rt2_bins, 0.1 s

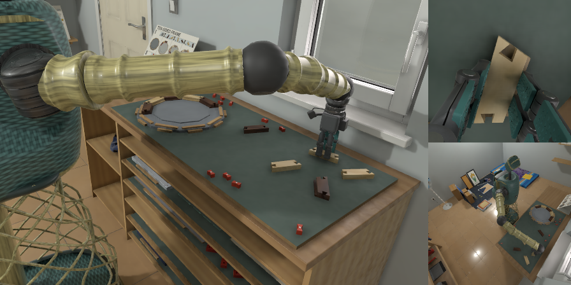R 921 -424 43, 0 0 -100, 93 36 0, 33. Base. Camera -25 -1106 625, 50 73 -46, 84 -54 5

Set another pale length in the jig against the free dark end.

0 126 132 138 128 128 128 255 128 128 128
